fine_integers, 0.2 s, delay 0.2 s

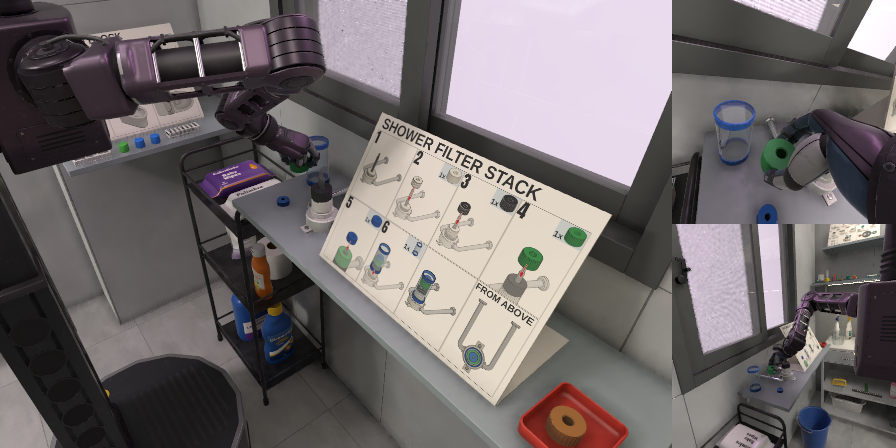R 477 -105 103, 32 27 -91, 73 -68 5, 37, tips 13 13 105, 20 63 105, 5 63 105, -8 33 49, -18 33 44. Base. Camera -23 -885 587, 50 65 -58, 79 -61 -1
47736,-10454,10272,-27035,-11907,-6160,3729,1297,1321,10457,2022,6277,10525,508,6344,10528,-826,3332,4921,-1775,3286,4406,0,0,0

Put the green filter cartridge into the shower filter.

46470,-18513,16891,-27861,-10494,-6222,2277,1390,3178,10064,1908,5371,10368,505,5405,10268,-828,3415,4783,-1772,3371,4349,-1,-14,0
